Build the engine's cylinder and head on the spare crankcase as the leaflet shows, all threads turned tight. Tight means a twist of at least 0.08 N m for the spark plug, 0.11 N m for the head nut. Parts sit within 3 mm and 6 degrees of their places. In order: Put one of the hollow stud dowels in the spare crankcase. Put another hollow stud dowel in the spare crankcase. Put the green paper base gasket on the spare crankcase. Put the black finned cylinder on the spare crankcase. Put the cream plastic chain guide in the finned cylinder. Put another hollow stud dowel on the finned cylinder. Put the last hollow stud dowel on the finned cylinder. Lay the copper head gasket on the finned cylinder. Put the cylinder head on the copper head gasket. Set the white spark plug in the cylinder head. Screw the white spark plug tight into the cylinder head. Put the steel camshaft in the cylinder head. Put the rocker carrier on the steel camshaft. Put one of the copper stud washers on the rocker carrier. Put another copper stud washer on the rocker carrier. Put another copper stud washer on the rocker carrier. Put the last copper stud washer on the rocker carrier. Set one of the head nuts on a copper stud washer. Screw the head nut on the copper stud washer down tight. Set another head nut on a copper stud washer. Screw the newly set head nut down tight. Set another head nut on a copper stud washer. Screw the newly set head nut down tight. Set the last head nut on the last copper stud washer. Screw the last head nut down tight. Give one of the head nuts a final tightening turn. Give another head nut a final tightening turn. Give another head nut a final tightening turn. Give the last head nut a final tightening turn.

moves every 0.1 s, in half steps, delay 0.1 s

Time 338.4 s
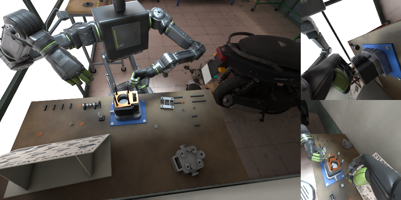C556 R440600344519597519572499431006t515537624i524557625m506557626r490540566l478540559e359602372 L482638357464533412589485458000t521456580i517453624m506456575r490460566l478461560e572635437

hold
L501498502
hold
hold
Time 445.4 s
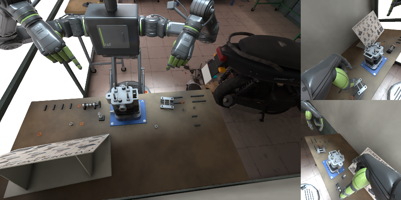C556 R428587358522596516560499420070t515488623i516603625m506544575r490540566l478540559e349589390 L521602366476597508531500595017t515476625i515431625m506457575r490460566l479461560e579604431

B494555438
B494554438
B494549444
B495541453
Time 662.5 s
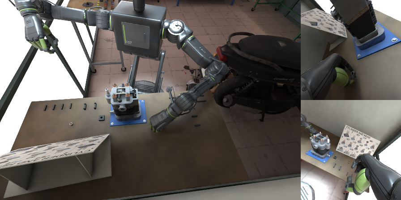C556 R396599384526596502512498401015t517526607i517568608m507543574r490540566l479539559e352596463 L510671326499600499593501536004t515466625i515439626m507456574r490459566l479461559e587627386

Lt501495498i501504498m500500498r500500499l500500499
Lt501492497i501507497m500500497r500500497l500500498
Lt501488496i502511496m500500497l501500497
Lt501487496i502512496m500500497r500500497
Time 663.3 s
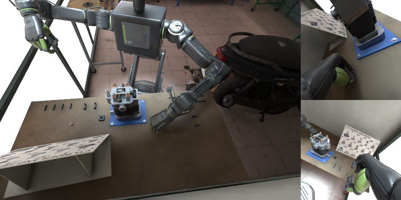C556 R396599384526596502512498401015t517526607i517568608m507543574r490540566l479539559e352596463 L510671326499600499593501536001t515464624i516440625m507456568r490459561l479460555e587627386

L501494502
L501476502m500500497r499499497l500499498
L500454503500498500500
L494430505500490500500
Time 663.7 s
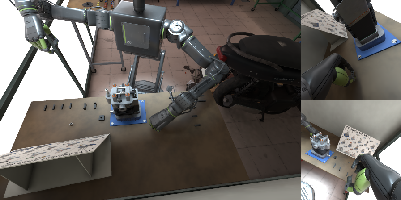C556 R396599384526596502512498401015t517526607i517568608m507543574r490540566l479539559e352596463 L511668326499600499593501536001t515464624i516440625m507456565r490459557l479459552e587626386

L486414508500484500500t502488496m500499498r500499499l500499499
L474406512500480500500
L462406519501478502500
L454410522500478500500
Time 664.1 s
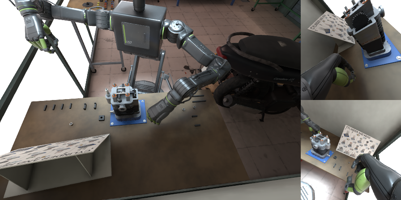C556 R396599384526596502512498401015t517526607i517568608m507543574r490540566l479539559e352596463 L506650328500600499588501547002t515464624i516440625m507455563r490458556l478458551e586621384

L448412524500476500500e468458471
L445414526500476500500e463456470
Re500498503 L443416527500478500500e454454469
L442416526501478502500e446452468
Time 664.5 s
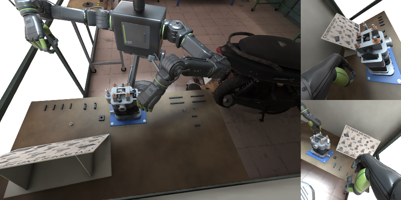C556 R396599384526596502512498401015t517526607i517568608m507543574r490540566l479539559e352596463 L495631333500600499579501562002t515464624i516440625m507455563r490458556l478458551e579612378

L445420526501478502500e444448472
L446422525500480500500
L449432526500480500500
L456452521500484500500
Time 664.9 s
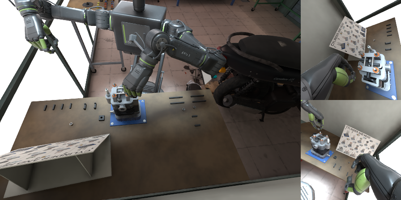C556 R396599384526596502512498401015t517526607i517568608m507543574r490540566l479539559e352596463 L482614339500600499568501574002t515464624i516440625m507455563r490458556l478458551e567601372

L465476516500490500500
L484502509
L498514504
hold
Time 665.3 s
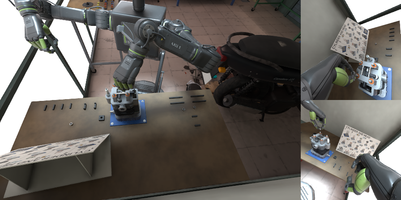C556 R396599384526596502512498401015t517526607i517568608m507543574r490540566l479539559e352596463 L476611341500600499563500578002t515464624i516440625m507455563r490458556l478458551e559596370

L504502502
hold
hold
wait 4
L503500500500498500500
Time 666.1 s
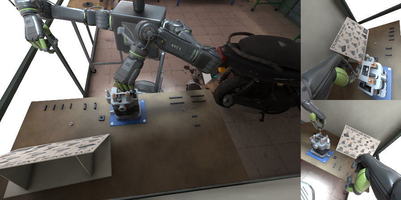C556 R396599384526596502512498401015t517526607i517568608m507543574r490540566l479539559e352596463 L476612341500600499563501578002t515464624i516440625m507455563r490458556l478458551e560597370

hold
L504498502
hold
hold
L503498500
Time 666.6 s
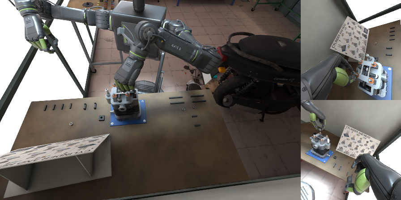C556 R396599384526596502512498401015t517526607i517568608m507543574r490540566l479539559e352596463 L476612341500600499562500578002t515464624i516440625m507455563r490458556l478458551e560597370

L503502500
L504506499
L504508499
L504508499
L503508500
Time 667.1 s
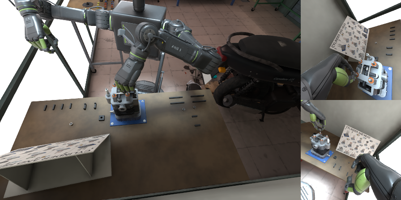C556 R396599384526596502512498401015t517526607i517568608m507543574r490540566l479539559e352596463 L477613341500600499562500578002t515464624i516440625m507455563r490458556l478458551e560598370

L503508500
L503508500
L503508500
L503506500
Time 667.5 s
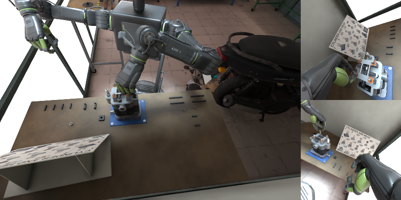C556 R396599384526596502512498401015t517526607i517568608m507543574r490540566l479539559e352596463 L477616341500600499562500578002t515464624i516440625m507455563r490458556l478458551e561599370

L501506502
L502506503
L504506502
hold
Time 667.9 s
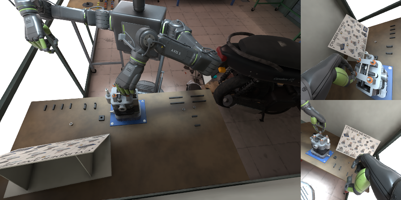C556 R396599384526596502512498401015t517526607i517568608m507543574r490540566l479539559e352596463 L477617341500600499562500578002t516464624i516440625m507455563r490458556l478458551e561600370

L503498500
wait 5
Lt501486495i502514495
Lt501496498i501504498m500500501r500500501l500500501
Lt500505500i500495500m500500502r500501502l500501502
Lm500500503r500501503
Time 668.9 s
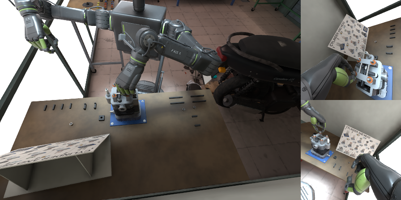C556 R396599384526596502512498401015t517526607i517568608m507543574r490540566l479539559e352596463 L477617341500600499562500578003t516465624i516440625m507455563r490458557l478458552e561600370

Lm500500503l501501502
Lt501501500i499498500r500500502
Lm500500502r500500502l501500502
Lt501498500i499502500
Lt501493499i501508499m500500502
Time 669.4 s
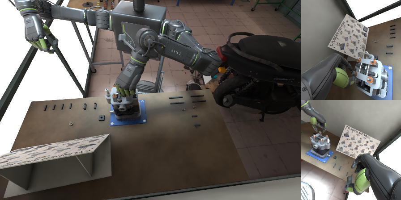C556 R396599384526596502512498401015t517526607i517568608m507543574r490540566l479539559e352596463 L477618341500600499562500578009t516469624i515435625m507455567r490459560l479459555e561600370

Lt501486497i502515497r500500501
Lt501483496i503517496
Lt497485496l500500501
Li502515495
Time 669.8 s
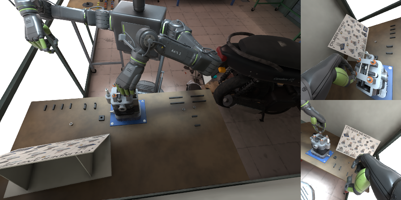C556 R396599384526596502512498401015t517526607i517568608m507543574r490540566l479539559e352596463 L477617341500600499562500578002t517464624i516440625m507455568r490459561l479459555e561600370

Lt498485495i503515494
Lt498484495m500500501r500500501
Lt499483495
Li502515494
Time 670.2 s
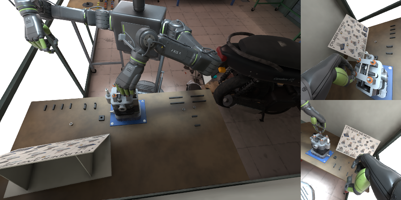C556 R396599384526596502512498401015t517526607i517568608m507543574r490540566l479539559e352596463 L477617341500600499562500578001t513464624i519441625m507455569r490459562l478459556e561600370

Lt501482495
Li501516495
Lt503483496i500516495
Lt495498500i504502500
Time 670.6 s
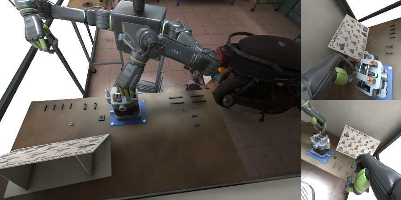C556 R396599384526596502512498401015t517526607i517568608m507543574r490540566l479539559e352596463 L477617341500600499562500578000t509462624i522442626m507455569r490459563l478459556e561600370

Lt494501499i505500499
Li504498499
Lt501505500i500496500
Lt507506500i494494500
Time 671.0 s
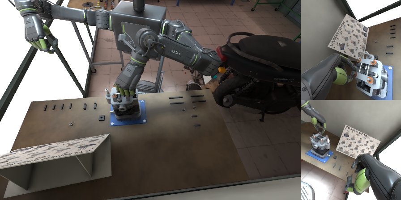C556 R396599384526596502512498401015t517526607i517568608m507543574r490540566l479539559e352596463 L477618340500600499562500578000t504462624i528442625m507455569r490459563l478459556e561600370

Lt511506500i489495500
Lt511503500i490498500
Lt507497499i495504499
Lt503489497i499511497
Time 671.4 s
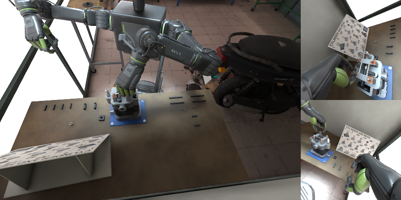C556 R396599384526596502512498401015t517526607i517568608m507543574r490540566l479539559e352596463 L477618341500600499562500578008t515468624i517436625m507455569r490459563l478459556e561600370

Lt501483496i502516496
Lt497485496i502515496
Lt497485496
Li503515494
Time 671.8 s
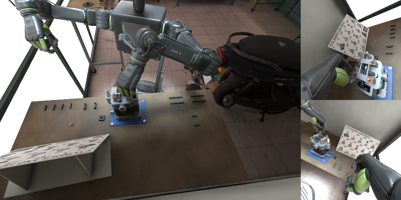C556 R396599384526596502512498401015t517526607i517568608m507543574r490540566l479539559e352596463 L477617341500600499562500578002t515464624i516440625m507455569r490459563l478459556e561600370

Lt499484495
Li503515494
Lt501483495i503515495
Lt502482496
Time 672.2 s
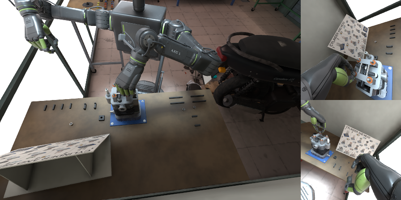C556 R396599384526596502512498401015t517526607i517568608m507543574r490540566l479539559e352596463 L477617341500600499562500578001t511464624i519441625m507455569r490459563l478459556e561600370

Li501515495
Li499516495
Lt497498500i502502500
Lt495500499i504500499
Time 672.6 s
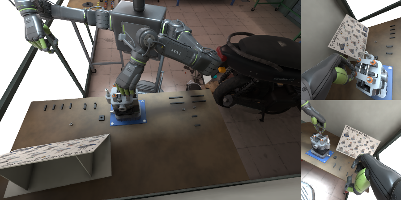C556 R396599384526596502512498401015t517526607i517568608m507543574r490540566l479539559e352596463 L477617341500600499562500578000t508461625i524443626m507455569r490459563l478459556e561600370

Lt495501499i504498499
Lt499503499i502497499
Lt505506500i496494500
Lt510507500i490494500
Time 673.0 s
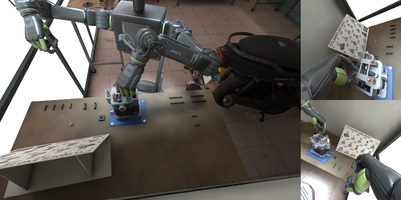C556 R396599384526596502512498401015t517526607i517568608m507543574r490540566l479539559e352596463 L477618340500600499562500578000t504463624i527441625m507455569r490459563l478459556e561600370

Lt512505500i489496500
Lt508500500i493501500
Lt504492498i498509498
Lt501485497i501515497
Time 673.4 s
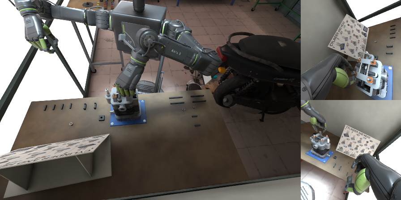C556 R396599384526596502512498401015t517526607i517568608m507543574r490540566l479539559e352596463 L477618341500600499562500578008t516468624i516436625m507455569r490459563l478459556e561600370

Lt501483496i502516496
Lt497485496
Li503515495
Lt498484495
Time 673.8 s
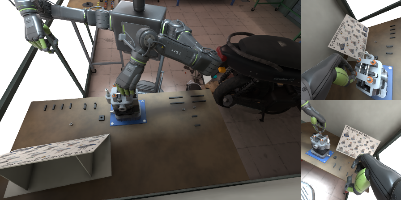C556 R396599384526596502512498401015t517526607i517568608m507543574r490540566l479539559e352596463 L477617341500600499562500578002t515464624i516440625m507455569r490459563l478459556e561600370

Li504515494
Lt500483495i503515494
Li503515494
Lt503483496i501515495
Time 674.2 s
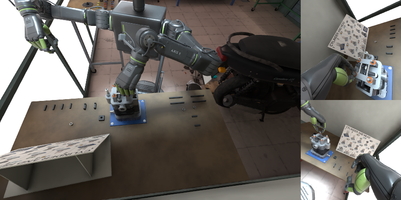C556 R396599384526596502512498401015t517526607i517568608m507543574r490540566l479539559e352596463 L477617341500600499562500578000t510463624i520442625m507455569r490459563l478459556e561600370

Lt504483496i500515495
Li498515495
Lt497500500i503500500
Lt495502500i505498500
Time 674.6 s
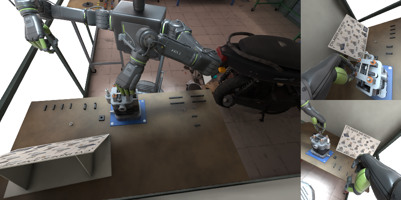C556 R396599384526596502512498401015t517526607i517568608m507543574r490540566l479539559e352596463 L477617341500600499562500578000t507461624i524444625m507455569r490459563l478459556e561600370

Lt496503500i503497500
Lt502505500i498495500
L502498503t508506500i492494500
Lt512506500i489495500
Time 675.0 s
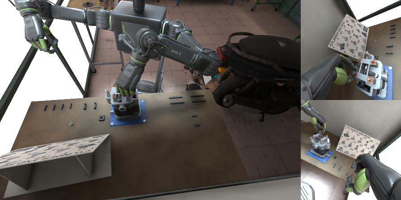C556 R396599384526596502512498401015t517526607i517568608m507543574r490540566l479539559e352596463 L477618340500600499562500578002t505464624i526439625m507455569r490459563l478459556e561600370

Lt510502499i491499499
Lt506495498i496505498
Lt502487497i500513497
Lt501484496i502516496
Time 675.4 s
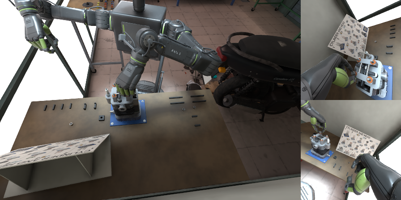C556 R396599384526596502512498401015t517526607i517568608m507543574r490540566l479539559e352596463 L477618341500600499562500578004t517466623i516439624m507455569r490459563l478459556e561600370

Lt497485496i502515496
Li503515495
Lt497485495
Lt499484495i503515494
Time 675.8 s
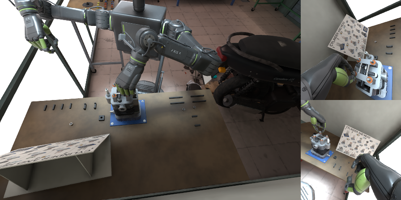C556 R396599384526596502512498401015t517526607i517568608m507543574r490540566l479539559e352596463 L477617341500600499562500578002t514464624i517441625m507455569r490459563l478459556e561600370

Li503515494
Lt501483496
Lt502483496i502515495
Lt503483496i501515495
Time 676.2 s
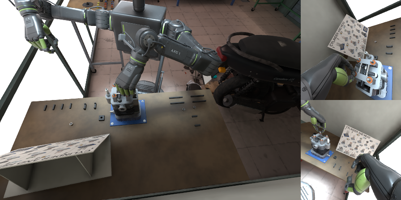C556 R396599384526596502512498401015t517526607i517568608m507543574r490540566l479539559e352596463 L477617341500600499562500578000t510463624i520442625m507455569r490459563l478459556e561600370

Lt504483496i500516495
Lt497498500i503502500
Lt495501500i504499500
Lt495502499i504498499
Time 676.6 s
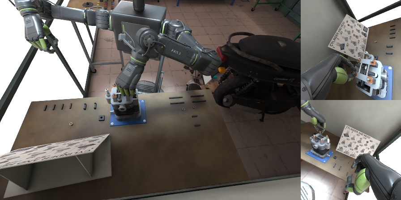C556 R396599384526596502512498401015t517526607i517568608m507543574r490540566l479539559e352596463 L477617341500600499562500578000t507461625i525443626m507455569r490459563l478459556e561600370

Lt499504499i500496499
Lt506506500i495494500
Lt511506500i490494500
Lt512505500i490496500
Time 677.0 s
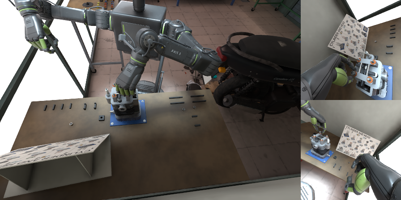C556 R396599384526596502512498401015t517526607i517568608m507543574r490540566l479539559e352596463 L477618341500600499562500578004t507466624i524438625m507455569r490459563l478459556e561600370

Lt508499499i494503499
Lt503490498i498510498
Lt501484496i501516496
Lt497485496i502516496
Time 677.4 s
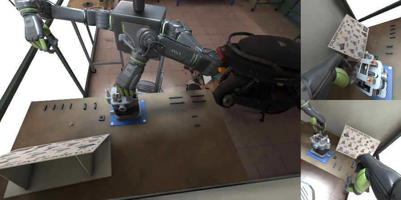C556 R396599384526596502512498401015t517526607i517568608m507543574r490540566l479539559e352596463 L477618341500600499562500578003t517465624i516440624m507455569r490459563l478459556e561600370

hold
Lt498485495i503515495
hold
Lt500483495i504515494
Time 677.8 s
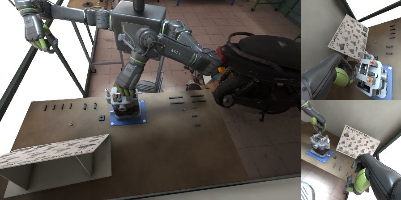C556 R396599384526596502512498401015t517526607i517568608m507543574r490540566l479539559e352596463 L477617341500600499562500578002t513464624i516441625m507455569r490459563l478459556e561600370

hold
Lt501482496i503515495
Li501515495
Li500515495
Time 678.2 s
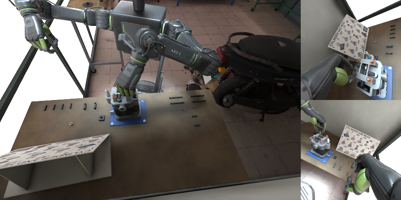C556 R396599384526596502512498401015t517526607i517568608m507543574r490540566l479539559e352596463 L477617341500600499562500578000t510462624i522442625m507455569r490459563l478459556e561600370

Lt497498500i502502500
Lt495500500i503500500
Lt495501500i504499500
Lt498503499i502497499
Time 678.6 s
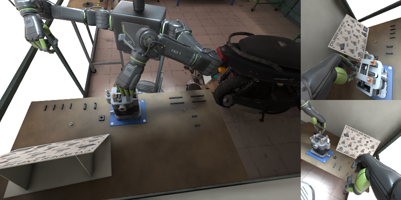C556 R396599384526596502512498401015t517526607i517568608m507543574r490540566l479539559e352596463 L477618341500600499562500578000t505461624i526443625m507455569r490459563l478459556e561600370

Lt504506500i497495500
Lt509507500i491494500
Lt512505500i489495500
Lt509501499i492500499
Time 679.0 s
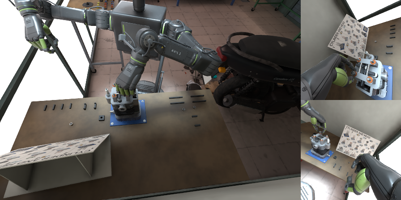C556 R396599384526596502512498401015t517526607i517568608m507543574r490540566l479539559e352596463 L477618341500600499562500578006t510467624i521437625m507455569r490459563l478459556e561600370

Lt505493498i497507498
Lt502486497i501514497
Lt501483496i502516496
Lt497485496i502515496
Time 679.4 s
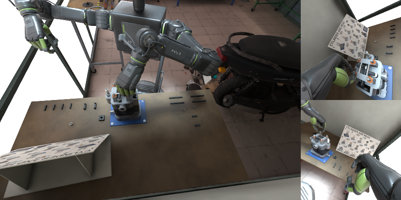C556 R396599384526596502512498401015t517526607i517568608m507543574r490540566l479539559e352596463 L477618341500600499562500578003t517465624i516440625m507455569r490459563l478459556e561600370

Li503515495
Lt498485495
Lt500484495i504515494
Lt501483495i503515494
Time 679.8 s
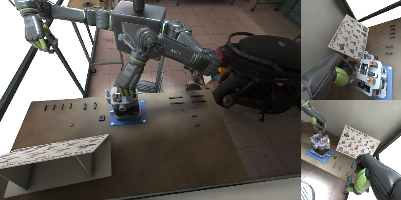C556 R396599384526596502512498401015t517526607i517568608m507543574r490540566l479539559e352596463 L477617341500600499562500578001t512464624i517441625m507455569r490459563l478459556e561600370

Li502515495
Lt503483496i501515495
Li500515495
Lt504484496i499515494
